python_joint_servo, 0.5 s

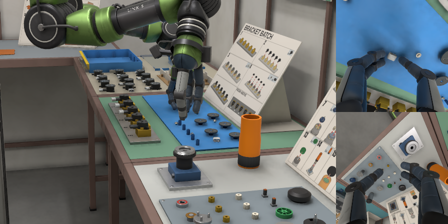R joints 29 -6 115 -42 -107 -99, 333 -441 993, 0 0 -100, 55 84 0, 38, tips 0 -28 145, 12 27 147, -12 27 147. L joints 1 2 77 39 -65 103, 497 168 822, 0 0 -100, 46 -89 0, 28, tips 0 23 146, 12 -22 146, -12 -22 146. Torso joints 778. Base. Camera 13 -1514 1311, 24 93 -28, 97 -25 2
right.servo_j([0.506, -0.113, 2.012, -0.733, -1.866, -1.730])
right.gripper.move(0.038)
right.move_thumb(0.000, -0.028, 0.145)
right.move_index(0.012, 0.027, 0.147)
right.move_middle(-0.012, 0.027, 0.147)
left.servo_j([0.026, 0.042, 1.342, 0.688, -1.138, 1.805])
left.gripper.move(0.028)
left.move_thumb(0.000, 0.023, 0.146)
left.move_index(0.012, -0.022, 0.146)
left.move_middle(-0.012, -0.022, 0.146)
torso.move(0.778)
base.move(0.000, 0.000, 0.000)

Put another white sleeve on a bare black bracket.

right.move_thumb(0.000, -0.028, 0.146)
left.servo_j([0.025, 0.043, 1.339, 0.688, -1.136, 1.804])
left.gripper.move(0.013)
left.move_thumb(0.000, 0.017, 0.145)
left.move_index(0.012, -0.013, 0.147)
left.move_middle(-0.012, -0.015, 0.146)
